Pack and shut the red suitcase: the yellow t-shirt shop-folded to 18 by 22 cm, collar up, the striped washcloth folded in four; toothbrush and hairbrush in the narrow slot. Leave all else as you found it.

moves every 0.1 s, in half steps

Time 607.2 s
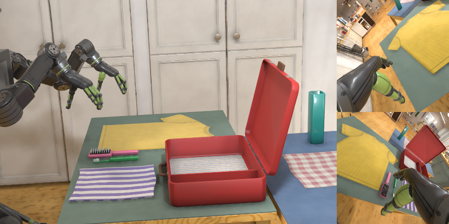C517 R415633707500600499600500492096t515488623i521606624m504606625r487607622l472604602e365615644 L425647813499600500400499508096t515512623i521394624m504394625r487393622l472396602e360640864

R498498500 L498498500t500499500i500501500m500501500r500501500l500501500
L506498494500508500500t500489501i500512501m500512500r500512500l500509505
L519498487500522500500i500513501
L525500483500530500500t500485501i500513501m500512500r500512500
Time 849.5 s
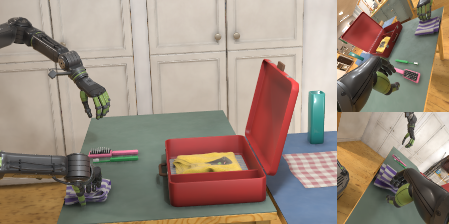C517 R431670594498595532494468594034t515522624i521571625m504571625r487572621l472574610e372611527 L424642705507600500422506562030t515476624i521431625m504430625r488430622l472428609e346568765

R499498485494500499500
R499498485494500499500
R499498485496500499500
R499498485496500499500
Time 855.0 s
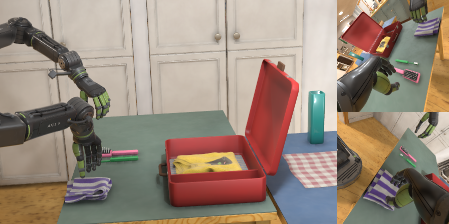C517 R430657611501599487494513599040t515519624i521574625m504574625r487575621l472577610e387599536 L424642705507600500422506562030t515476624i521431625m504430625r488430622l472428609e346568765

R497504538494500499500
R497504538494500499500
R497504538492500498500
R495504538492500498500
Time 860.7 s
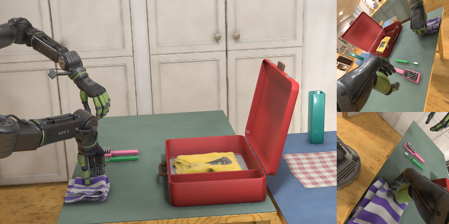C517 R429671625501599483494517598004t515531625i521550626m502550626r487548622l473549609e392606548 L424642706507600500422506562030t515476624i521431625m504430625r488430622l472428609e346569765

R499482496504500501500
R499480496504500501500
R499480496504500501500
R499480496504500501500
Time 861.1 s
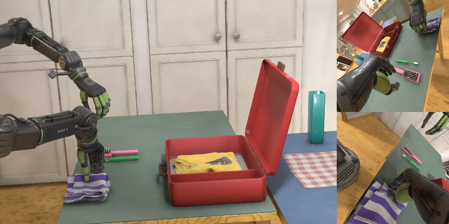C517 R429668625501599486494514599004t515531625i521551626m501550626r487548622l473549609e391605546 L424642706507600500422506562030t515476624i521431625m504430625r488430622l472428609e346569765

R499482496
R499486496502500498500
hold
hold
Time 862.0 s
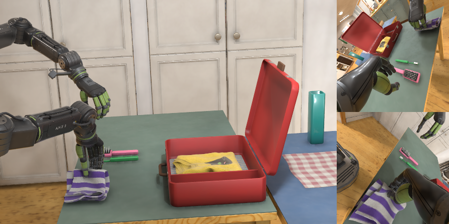C517 R429662624501599490494511599004t515532625i521551626m501550626r487548622l473549609e391604544 L424642706507600500422506562030t515476624i521431625m504430625r488430622l472428609e346569765

R498474489
R498474489504500501500
R500476490504500499500
R498476487504500499500
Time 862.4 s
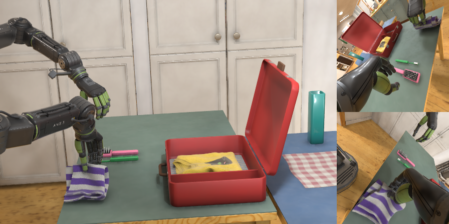C517 R429658622501600492494508599004t515532625i521551626m501550626r487548622l473549609e390602541 L424642706507600500422506562030t515476624i521431625m504430625r488430622l472428609e346569765

R498476489506500501500
hold
R498494498
hold
hold
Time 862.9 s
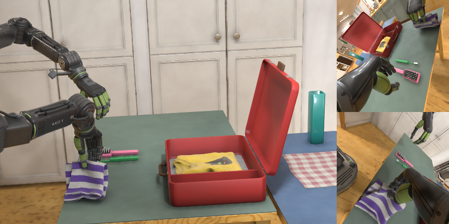C517 R429655621500600495493505600004t515532625i521551626m501550626r487548622l473549609e389602539 L424642705507600500422506562030t515476624i521431625m504430625r488430622l472428609e346569765

hold
R499488494502502500500
R498474487
R499468485502502498500
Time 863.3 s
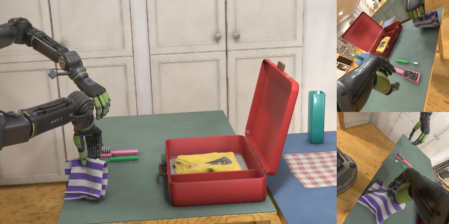C517 R429652619500600496494504600004t515532625i521551626m501550626r487548622l473549609e388601538 L424642705507600500422506562030t515476624i521431625m504430625r488430622l472428609e346569765

R499470485504502499500e497482485
R498470487504502501500
R498468487504502501500
R498470487504502501500
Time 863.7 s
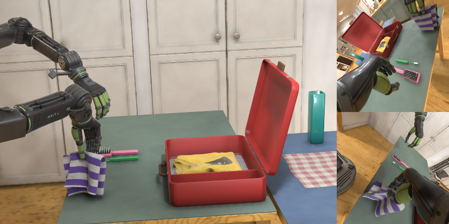C517 R429645617500600499496501600004t515532625i521551626m501550626r487548622l473549609e387597535 L424642705507600500422506562030t515476624i521431625m504430625r488430622l472428609e346568765

R501470486504504501500
R502470492502510498500
R504470501500518498500
R506470501500522498500
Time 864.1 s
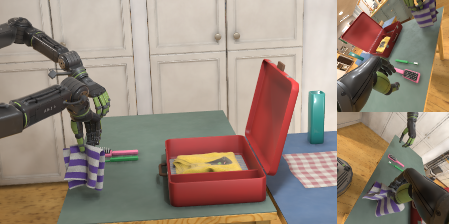C517 R430639616501600500506500600004t514532625i521551626m501551626r487548622l473549609e386595532 L424642705507600500422506562030t515476624i521431625m504430625r488430622l472428609e346568765

R506468501500520498500m504487493
R506468503501520496500
R506470503501522496500
R504472501500522498500
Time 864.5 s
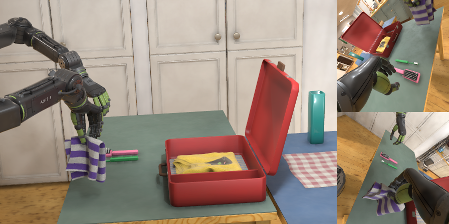C517 R432634617503600500519499598004t514532625i521551626m501551626r487548622l473549609e386592531 L424642705507600500422506562030t515476624i521431625m504430625r488430622l472428609e346568765

R506470503500520498500
R509472506503522496500
R511478506503524496500t507542480
R513480505503526496500
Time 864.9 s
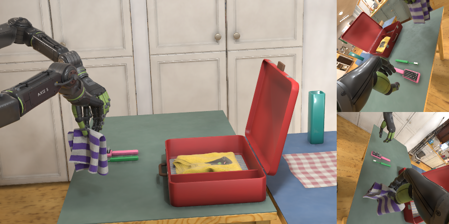C517 R435628618505600501538497592004t513532625i521551626m501551626r487548622l473549609e386590530 L424642705507600500422506562030t515476624i521431625m504430625r488430622l472428609e346568765

R513480507501526496500
R513480507501526496500
R511480506503526496500
R511480506503526496500
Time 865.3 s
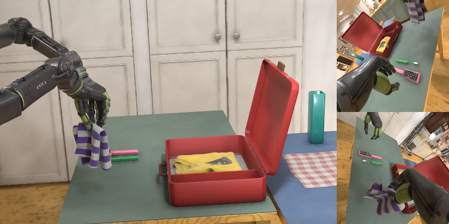C517 R438624620508600501555495583004t512532625i521551626m501551627r487549622l473549609e388589531 L424642705507600500422506562030t515476624i521431625m504430625r488430622l472428609e346568765

R513480507503526496500
R513480507501526496500e512490512
R513480507501526496500e512486510
R515484507503524496500e510494510
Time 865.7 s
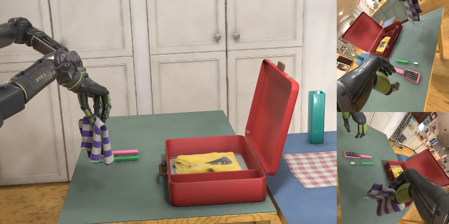C517 R441620622511599501570492571004t511532625i521550626m501552627r487549623l473549609e390587534 L424642705507600500422506562030t515476624i521431625m504430625r488430622l472428609e346568765

R515490505503524496500
R516492503503526496500
R514492503505526497500
R513492505505524495500
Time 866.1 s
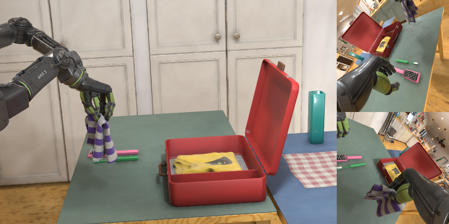C517 R445619623513599501582488556003t510532625i521550626m501552627r487549623l473549609e392587537 L424642705507600500422506562030t515476624i521431625m504430625r488430622l472428609e346568765

R515490505503524494500
R515490505503524496500t510542480m504485492
R516490503503524496500
R516492503503524496500
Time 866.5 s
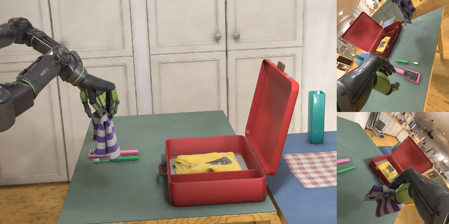C517 R449617624516599501589485542003t510533625i521549625m504553627r487549623l473549609e395588541 L424642706507600500422506562030t515476624i521431625m504430625r488430622l472428609e346568765

R514492503503524496500
R507494503502514498500
hold
hold
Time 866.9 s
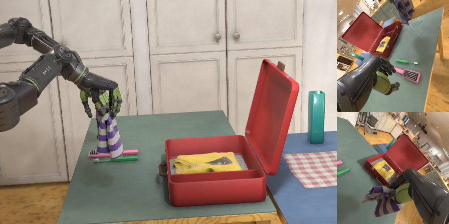C517 R451616625517598501593483532003t510533625i521549625m505553628r487549623l473549609e396588544 L424642706507600500422506562030t515476624i521431625m504430625r488430622l472428609e346568765

hold
hold
hold
R497498495
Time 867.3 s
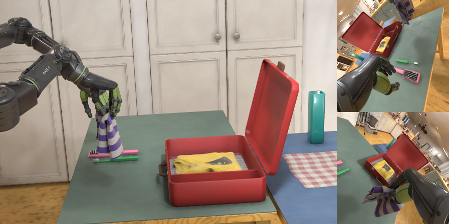C517 R451616625517598501593483532003t510533625i521549625m505553628r487549623l473549609e396588544 L424642706507600500422506562030t515476624i521431625m504430625r488430622l472428609e346568765

hold
hold
hold
hold
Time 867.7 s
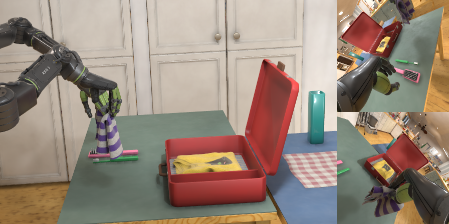C517 R451616625517598501593483532003t510533625i521549625m505553628r487549623l473549609e396588544 L424642706507600500422506562030t515476624i521431625m504430625r488430622l472428609e346568765

hold
hold
R498498498
hold
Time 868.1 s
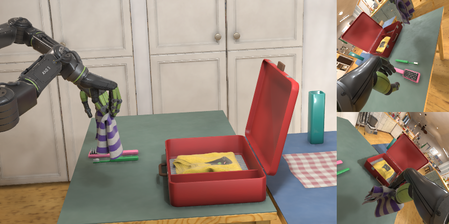C517 R451616625517598501593483532003t510533625i521549625m505553628r487549623l473549609e396588544 L424642706507600500422506562030t515476624i521431625m504430625r488430622l472428609e346568765

hold
hold
hold
hold
hold
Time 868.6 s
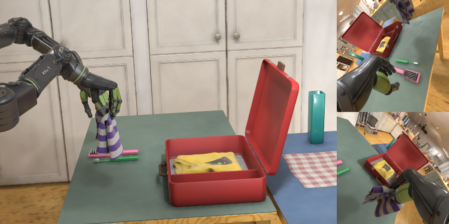C517 R451616624517598501593483532003t510533625i521549625m505553628r487549623l473549609e396588544 L424642706507600500422506562030t515476624i521431625m504430625r488430622l472428609e346568765

hold
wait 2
B501500500
B507501500
B517503500
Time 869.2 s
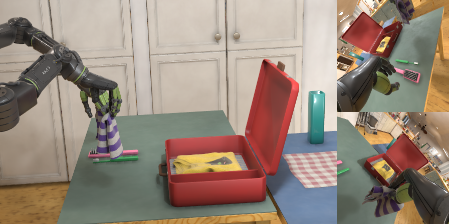C517 R451616625518598501593483532003t510533625i521549625m505553628r487549623l473549609e397588544 L424641706507600500422506562030t515476624i521431625m504430625r488430622l472428609e347568765

B527505500
R508504502 B536507500
B544508500
B550509500
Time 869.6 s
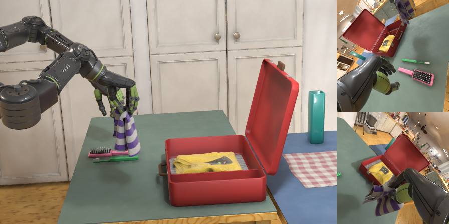C517 R466616628518598501593483532003t510533625i521549625m505553628r487549623l473549609e412589548 L439641709507600500422506562030t515476624i521431625m504430625r488430622l472428609e362568769

B552509499
B553509499
B551509500
B547509500
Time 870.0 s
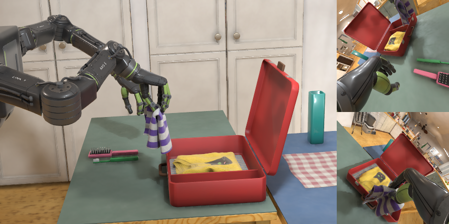C517 R490617634517599501593484532003t510533625i521549625m505553628r487549623l473549609e434588553 L463642715507600500422505562030t515476624i521431625m504430625r488430622l472428609e385568774

B542508500
B535506500
B525505500
B515503500
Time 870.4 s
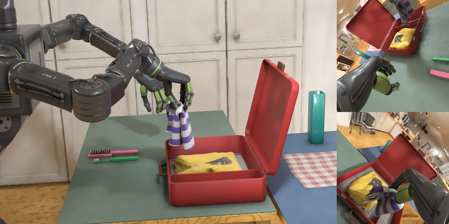C517 R505617638517599501593484532003t510533625i521549625m505553628r487549623l473549609e450588557 L478642719507600500422505562030t515476624i521431625m504430625r488430622l472428609e400568778

hold
hold
hold
hold
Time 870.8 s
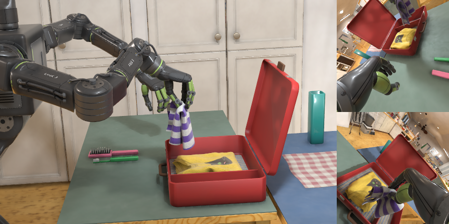C517 R505616638518598501593483532003t510533625i521549625m505553628r487549623l473549609e451588557 L478641719507600500422506562030t515476624i521431625m504430625r488430622l472428609e401568779

hold
hold
hold
hold
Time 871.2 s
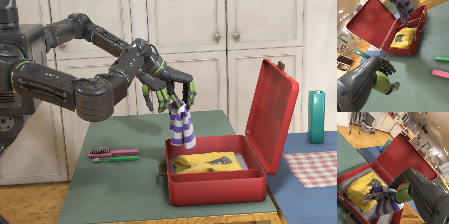C517 R506617638517599501593484532003t510533625i521549625m505553628r487549623l473549609e451588557 L479642719507600500422505562030t515476624i521431625m504430625r488430622l472428609e401568779

hold
hold
hold
hold
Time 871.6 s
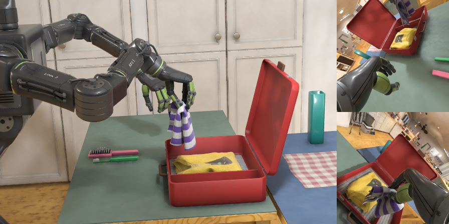C517 R506616638517598501593483532003t510533625i521549625m505553628r487549623l473549609e451588557 L479642719507600500422506562030t515476624i521431625m504430625r488430622l472428609e401568779

hold
L498498498
hold
hold
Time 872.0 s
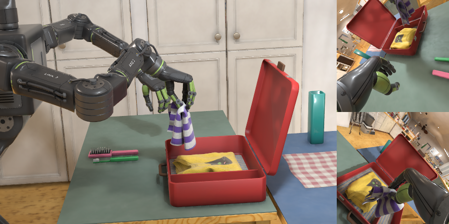C517 R506616638517598501593483532003t510533625i521549625m505553628r487549623l473549609e451588557 L479642719507600500422506562030t515476624i521431625m504430625r488430622l472428609e401568779

hold
R507504503499500506500
R517512507500502510500
R519514510500502512500
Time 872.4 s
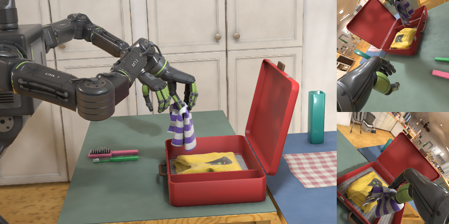C517 R507617638515599500594486532003t510533625i521549625m505553628r487549623l473549609e452589559 L479642719507600500422506562030t515476624i521431625m504430625r488430622l472428609e401568779

R519514510500502512500
R519512510500502512500
R517512509500502512500
R517512509500502512500
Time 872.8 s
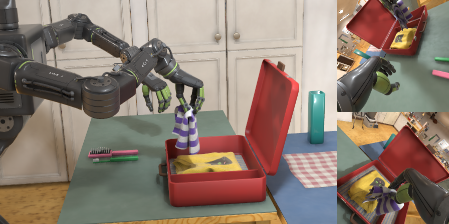C517 R512621641504600500595496530003t510533625i521549625m505553628r487549623l473549609e455589565 L479642719507600500422506562030t515476624i521431625m504430625r488430622l472428609e401568779

R519512510500502512500
R519512510500504512500r501498499
R517512509500502512500
R517516507499502514500
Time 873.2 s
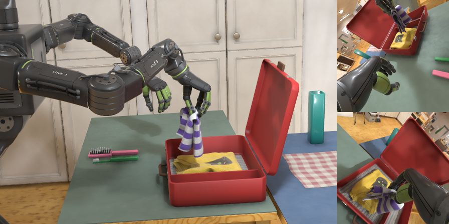C517 R516625644494600499596506529003t509532625i521548625m505553627r487549622l473549609e457589571 L479642719507600500422506562030t515476624i521431625m504430625r488430622l472428609e401568779

R517518505499502514500
R517520507500500512500
R517520507500500512500
R515520507499502514500
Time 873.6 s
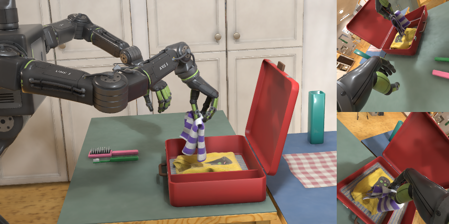C517 R519629645485599499595515528003t509532625i521548625m505553627r487549622l473549609e459589578 L479642719507600500422506562030t515476624i521431625m504430625r488430622l472428609e401568779

R515520507499502514500
R517520507500500512500i497479489
R517520505500500512500
R517520505500502512500
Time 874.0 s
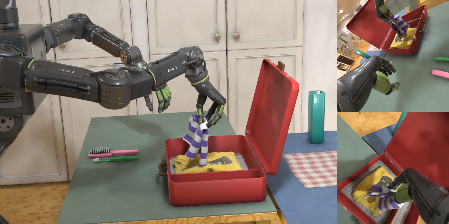C517 R523635647473596498593526527003t510532625i522548625m505553627r487549622l473549609e460589586 L479642719507600500422506562030t515476624i521431625m504430625r488430622l472428609e401568779

R515520507500502512500m500484492
R507510503499500508500
hold
R499498496
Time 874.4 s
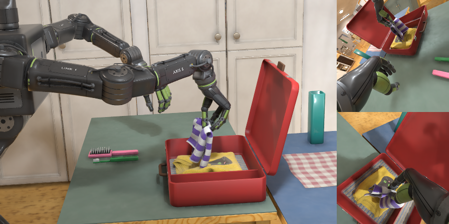C517 R525637649467594498591532526003t510532625i522548625m506552627r487549622l473549609e460588593 L479642719507600500422506562030t515476624i521431625m504430625r488430622l472428609e401568779

hold
hold
hold
hold
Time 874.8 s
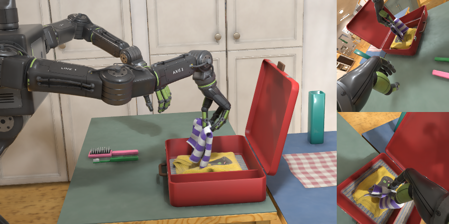C517 R526638648467595498591532526003t510532625i522548625m506552627r487549622l473549609e460588593 L479642719507600500422506562030t515476624i521431625m504430625r488430622l472428609e401568779

hold
hold
hold
R500504498
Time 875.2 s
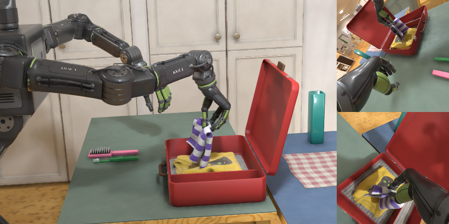C517 R526638649468595498591532526003t510532625i522548625m506552627r487549622l473549609e460588593 L479642719507600500422506562030t515476624i521431625m504430625r488430622l472428609e401568779

R504510499
R506512501
R506512499
R506514499
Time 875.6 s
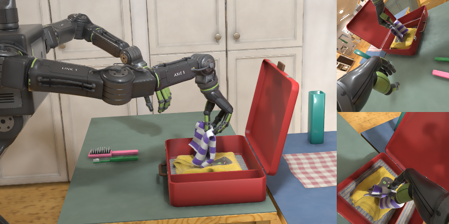C517 R527641649467594498591532526003t510532625i522548625m506552627r487549622l473549609e460589596 L479642719507600500422506562030t515476624i521431625m504430625r488430622l472428609e401568779

R506512499
R506510499500500498500
R509510498501502496500
R509510498
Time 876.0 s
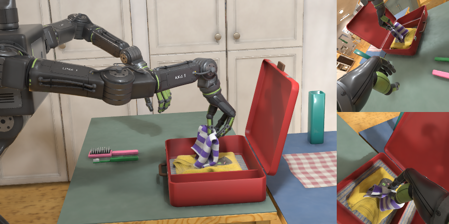C517 R530644649469595498592531526003t510532625i522548625m506552627r487549622l473549609e460589598 L479642719507600500422506562030t515476624i521431625m504430625r488430622l472428609e401568779

R509510498499500496500
R508508500499500496500
R509510498501502496500
R510510500501502496500
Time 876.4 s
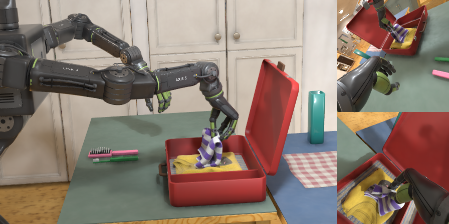C517 R533647649472596499593528525003t510532625i522548625m506552627r487549622l473549609e460590601 L479642719507600500422506562030t515476624i521431625m504430625r488430622l472428609e401568779

R508510500
R508510500499500496500
R509512498500502492500
R507514497501502492500
